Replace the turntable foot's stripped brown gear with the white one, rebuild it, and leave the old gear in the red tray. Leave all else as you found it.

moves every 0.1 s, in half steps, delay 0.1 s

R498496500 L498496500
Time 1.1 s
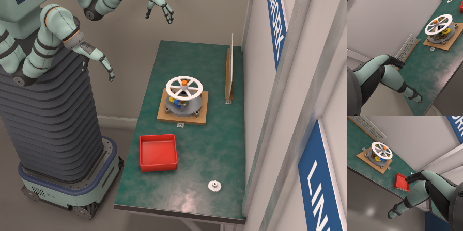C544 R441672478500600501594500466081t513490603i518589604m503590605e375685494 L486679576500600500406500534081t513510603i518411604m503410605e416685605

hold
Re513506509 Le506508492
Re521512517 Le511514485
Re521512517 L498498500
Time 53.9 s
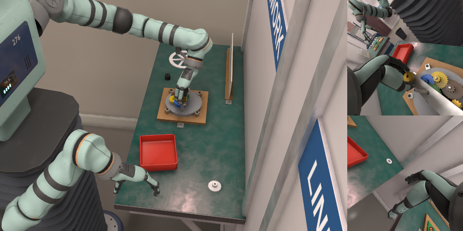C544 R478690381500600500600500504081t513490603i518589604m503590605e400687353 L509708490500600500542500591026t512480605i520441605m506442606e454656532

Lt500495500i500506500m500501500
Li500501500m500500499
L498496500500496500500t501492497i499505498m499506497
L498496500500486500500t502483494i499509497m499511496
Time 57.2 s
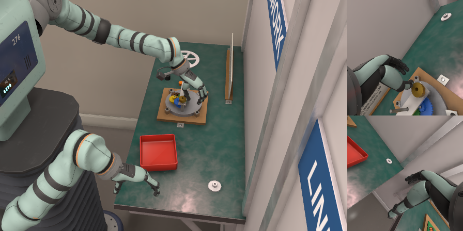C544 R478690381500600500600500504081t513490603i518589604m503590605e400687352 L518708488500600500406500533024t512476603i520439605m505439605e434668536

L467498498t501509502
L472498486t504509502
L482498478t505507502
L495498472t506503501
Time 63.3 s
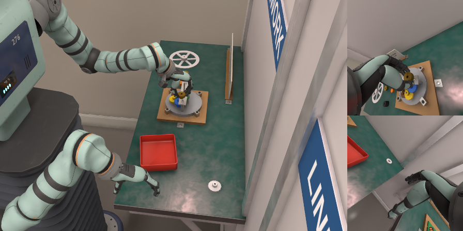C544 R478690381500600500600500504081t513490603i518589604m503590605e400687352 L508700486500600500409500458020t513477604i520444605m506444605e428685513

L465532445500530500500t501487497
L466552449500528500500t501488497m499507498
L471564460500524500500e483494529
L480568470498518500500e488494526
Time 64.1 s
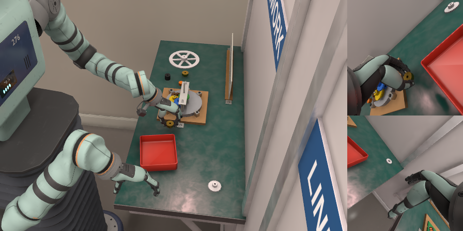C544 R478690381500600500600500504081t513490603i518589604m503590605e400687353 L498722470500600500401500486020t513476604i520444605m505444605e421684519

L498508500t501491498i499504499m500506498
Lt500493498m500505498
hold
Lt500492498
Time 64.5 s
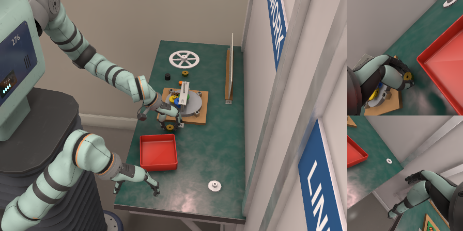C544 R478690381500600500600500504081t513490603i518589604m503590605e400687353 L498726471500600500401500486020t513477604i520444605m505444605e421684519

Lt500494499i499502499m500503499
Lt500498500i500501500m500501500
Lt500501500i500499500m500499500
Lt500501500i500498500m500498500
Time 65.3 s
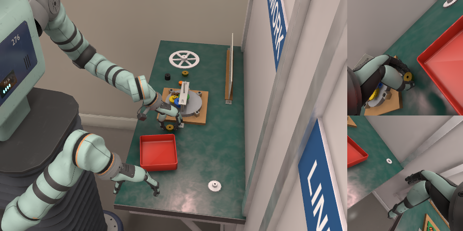C544 R478690381500600500600500504081t513490603i518589604m503590605e400687353 L498726471500600500401500486025t513480605i520442605m505442605e421684519

L498464500500502500500
L502448508
L504436517500504500500
L513428534500508500500e518480532
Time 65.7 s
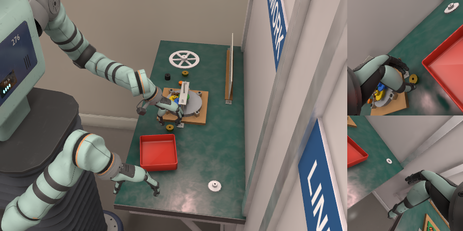C544 R478690381500600500600500504081t513490603i518589604m503590605e400687353 L498718471500600500401500487036t513485605i520436605m505436606e421684519

L519424551502512500500
L523424560500514500500
L524430564500516500500
L524440564500516500500
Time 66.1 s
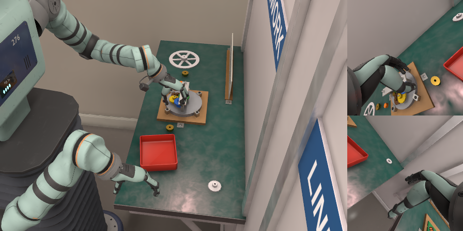C544 R478690381500600500600500504081t513490603i518589604m503590605e400687353 L503702482500600500400500496037t513486605i520436605m505436606e425678528

L524452564500514500500
L523476560500514500500
L520502555500514500500
L515532542502510500500
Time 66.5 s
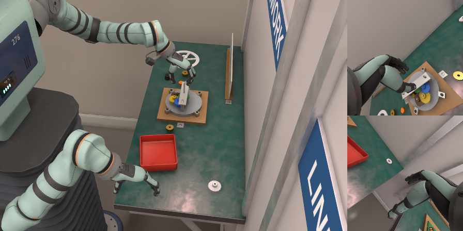C544 R478690381500600500600500504081t513490603i518589604m503590605e400687353 L508693496500600500400500508037t513486605i520436605m505436606e427669539

L508554525
L502564510500502498500
L498564500
L498546499
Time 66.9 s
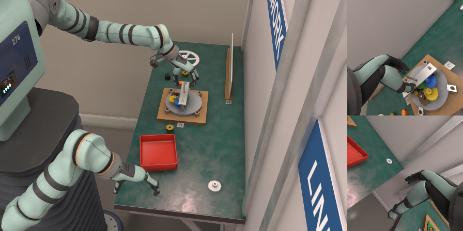C544 R478690381500600500600500504081t513490603i518589604m503590605e400687353 L511704502500600500401500513037t513486605i520436605m505436606e423670540

L498526499502500500500
L497510497
hold
hold
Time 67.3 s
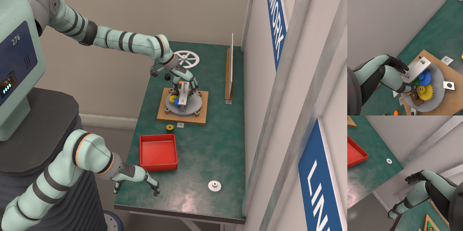C544 R478690381500600500600500504081t513490603i518589604m503590605e400687353 L511712502500600500401500513037t513486605i520436605m505436606e422672538

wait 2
L498498500t500494500i500505500m500505500
L498498500500498500500
Lt500494500m500505500
L498496499500500500500t500495500i500504500m500506500
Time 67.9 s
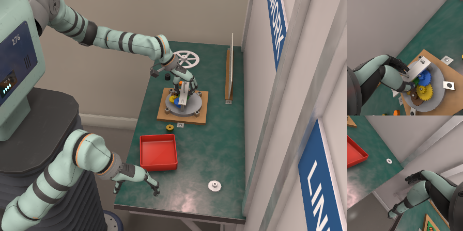C544 R478690381500600500600500504081t513490603i518589604m503590605e400687353 L511712502500600500401500512028t513481605i520440605m505440606e422672538

Lt500495500i500504500m501505500
Lt500500499i500504500m500501500
Lt500497499i500501500m500502499
Lt500492498i500501499m500503498
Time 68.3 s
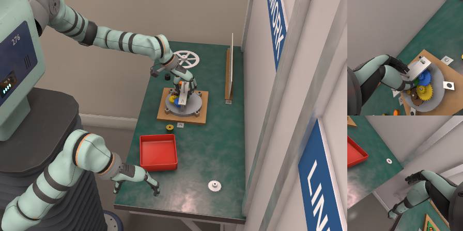C544 R478690381500600500600500504081t513490603i518589604m503590605e400687353 L511712502500600500401500512025t513480605i520443605m505442606e422672538

Lt501488498i499503499m500506498
L498494499t501488497i499504499
L498484499i499505499
L498472499
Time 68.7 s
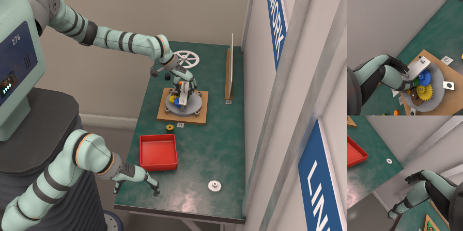C544 R478690381500600500600500504081t513490603i518589604m503590605e400687353 L511711502500600500401500512023t513478604i520442605m505443606e422672538

L498456499
L498444500m500507498
L498440499
L500444500
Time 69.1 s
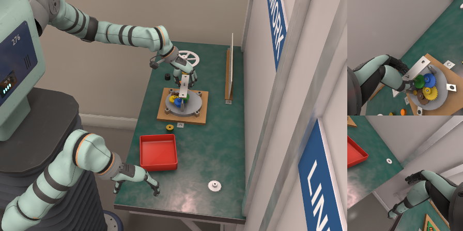C544 R478690381500600500600500504081t513490603i518589604m503590605e400687353 L511700502500600500401500512023t513478604i520442605m506443606e424668541

L508456515498500500500
L517468533496500501500
L527482551496500499500
L535496565494500500500
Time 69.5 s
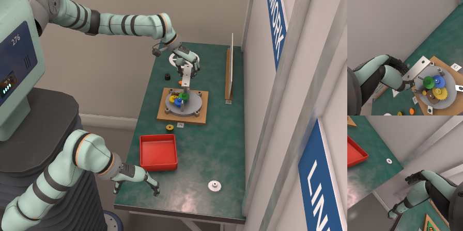C544 R478690381500600500600500504081t513490603i518589604m503590605e400687353 L514694507500600498401500512023t513478604i520442605m506443606e426665544

L537510573494500500500e509492502
L539524573494500501500e513500495
L538538571494500501500
L536550569494500500500
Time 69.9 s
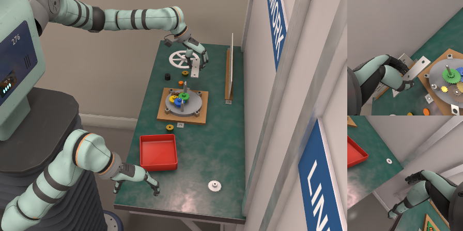C544 R478690381500600500600500504081t513490603i518589604m503590605e400687352 L524700525498600492401499513023t513478604i520442605m506443606e430662544

L529558557496500499500
L520562540
L509564520
L499562504
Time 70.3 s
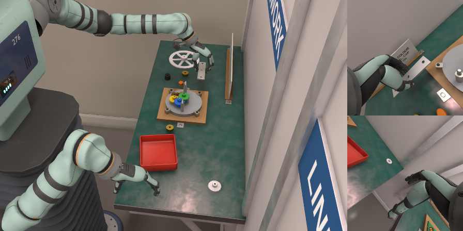C544 R478690381500600500600500504081t513490603i518589604m503590605e400687352 L529712535498599489401500513023t513478604i520442605m506443606e434664541

L497558497
L497550497
L498534499500500500500
L498518499
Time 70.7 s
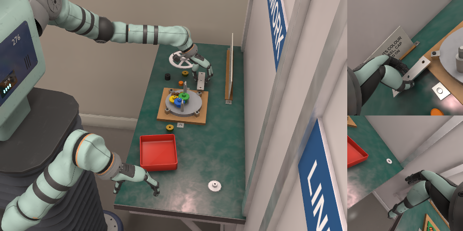C544 R478690381500600500600500504081t513490603i518589604m503590605e400687352 L529725535498599490401500513023t513478604i520442605m506443606e435668536

L498506499
hold
L498496499
hold
Lt500492498i500504499m499505498
Lt500497500i500501500m500502500
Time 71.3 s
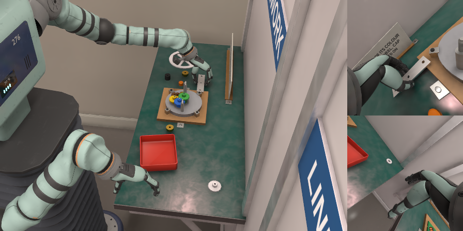C544 R478690381500600500600500504081t513490603i518589604m503590605e400687353 L529727535498599489401500513023t513478604i520442605m506443606e436668535

L498496499500498500500t500501500i500499500m500499500
Lt500501500i500498500m500498500
Lt500501500i500498500m500498500
L498494499t500502500i500497500m500497500
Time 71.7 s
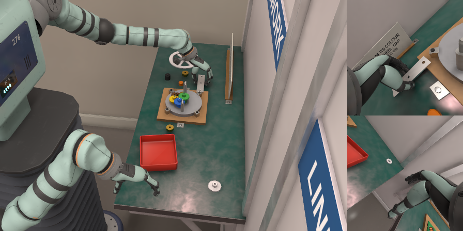C544 R478690381500600500600500504081t513490603i518589604m503590605e400687353 L529727535498599489401500512026t513480604i520441605m506441606e436669535

L498488499t500503500i500497500m500497500
L498476499m500496500
L497462497500502500500t500502500
L489440482502502500500t500502500m500499499
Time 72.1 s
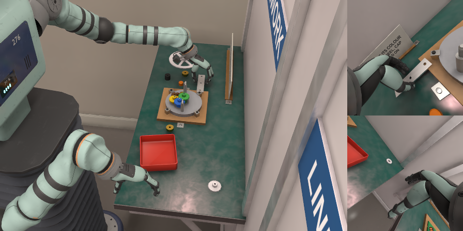C544 R478690381500600500600500504081t513490603i518589604m503590605e400687353 L529722535498599489401500513033t513483604i520438605m506437606e435667537

L479420466504504499500
L468416446504506499500e467492525
L460424432504506499500e469496518
L456440424506506499500e474496513
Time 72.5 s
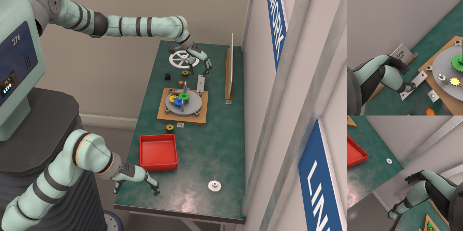C544 R478690381500600500600500504081t513490603i518589604m503590605e400687353 L524708526499600493401500515034t513484604i520438605m506437605e430666541

L456458422506508499500e481500507
L456488424506508500500e482514494
L459518428506506500500
L466542440504506499500
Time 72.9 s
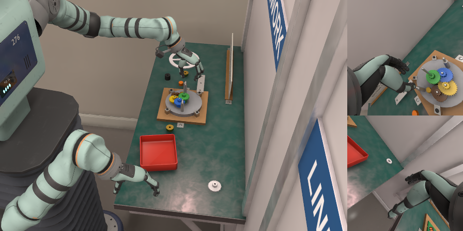C544 R478690381500600500600500503081t513490603i518589604m503590605e400687352 L515702510500600498402500520034t513484604i520438605m506437605e425667542

L475556457502506500500
L486544477
L494526493
L498512499
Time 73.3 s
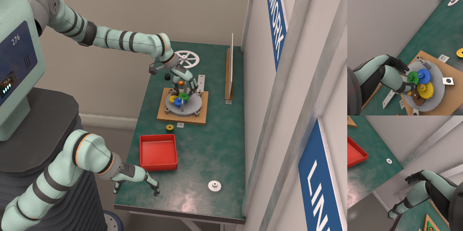C544 R478690381500600500600500504081t513490603i518589604m503590605e400687353 L511712502500600500403500523034t513484604i520438605m506437605e421672538

hold
L498496499
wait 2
L498496499502498500500t500497500i500502500m500502500
Lt500495500i500505500m500504500
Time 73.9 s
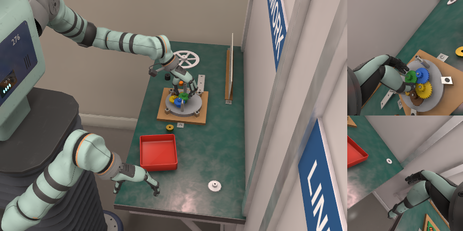C544 R478690381500600500600500504081t513490603i518589604m503590605e400687353 L511714502500600500403500523034t513484604i520438605m506437605e421673537

Lt500495500m500504500
Lt500495500i500505500m500504500
Lt500496500i500505500m500504500
Lt500496500i500505500m500504500
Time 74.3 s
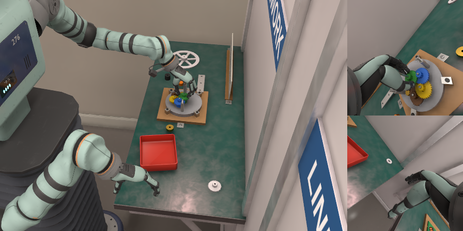C544 R478690381500600500600500504081t513490603i518589604m503590605e400687352 L511714502500600500403500522023t513478604i520443605m505442605e421673537

Lt500496500i500505500m500504500
Lt500496500i500505500m500504500
Lt500496500i500505500m500504500
Lt500496500i500505500m500504500
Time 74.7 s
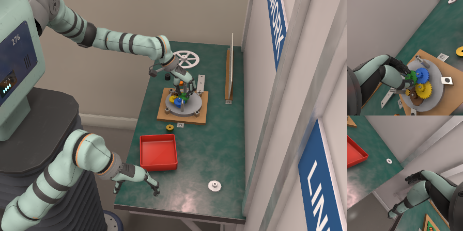C544 R478690381500600500600500504081t513490603i518589604m503590605e400687352 L511714502500600500403500522015t513474604i520448605m505446605e421673537

Lt500496500i500505500m500504500
Lt500495500i500501500m500505500
Lt500501500m500505500
L498494500t500497499i499504499m500501500
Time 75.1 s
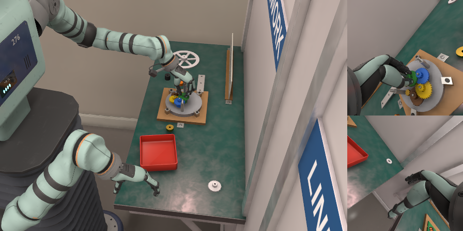C544 R478690381500600500600500504081t513490603i518589604m503590605e400687352 L511714502500600500403500522008t513472605i521452606m506450605e421673537

L498486500t500492497i499507498m500502498
L498474499500502500500t500490497
L498460499t501490497m499504498
L498450499i498506498
